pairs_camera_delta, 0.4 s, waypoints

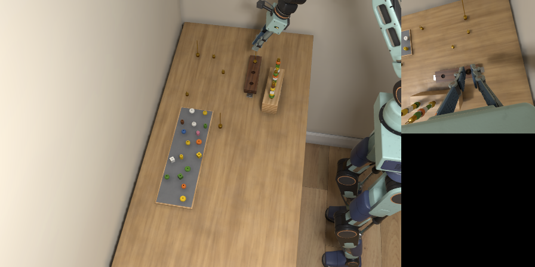R 226 -360 1858, -39 47 79, 11 -83 55, 18. Base. Camera 1468, -3 -56 -83

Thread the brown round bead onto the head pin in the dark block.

position x=+1 y=+17 z=+24 grip=-2
